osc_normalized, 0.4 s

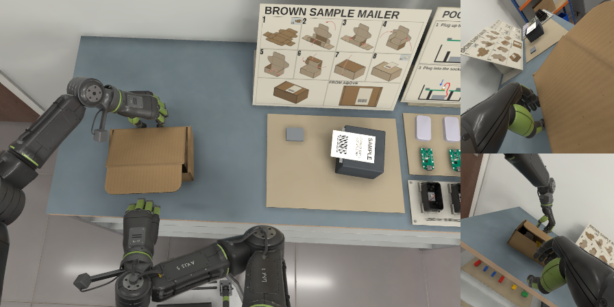R 315 31 113, 29 8 -95, 96 0 29, 37, tips 15 21 124, 21 73 126, 4 73 125, -13 73 122, -27 76 109. L 587 20 69, 0 -1 -100, -11 99 -1, 26, tips 15 -26 124, 21 -68 125, 4 -67 125, -12 -68 121, -27 -70 109. Base. Camera 187 -185 1014, 31 -1 -95, -4 -100 0

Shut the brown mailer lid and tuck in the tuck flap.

[0.126, 0.001, 0.063, 0.001, -0.011, -0.001, 0.23, 0.000, 0.000, 0.000, 0.000, 0.000, 0.000, 0.000, 0.000, 0.000, 0.000, 0.000, 0.000, 0.000, 0.000, 0.000, -0.018, -0.004, -0.001, -0.001, 0.001, -0.015, 0.46, 0.000, 0.000, 0.000, 0.000, 0.000, 0.000, 0.000, 0.000, 0.000, 0.000, 0.000, 0.000, 0.000, 0.000, 0.000, 0.000, 0.000, 0.000]
